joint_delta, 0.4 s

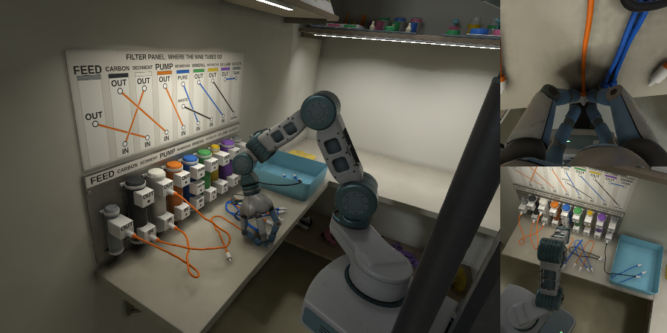R joints 32 -55 25 117 -15 62 164, 403 54 874, -42 -4 -90, -56 -77 30, 22, tips 0 -21 157, 20 0 157, 0 21 157, -21 0 157. Torso joints 578. Base. Camera -101 664 1472, 64 -65 -40, -68 -72 8

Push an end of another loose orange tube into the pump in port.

R500500506499503495495498t500499501i500500500m500495500r505500500 B500500500
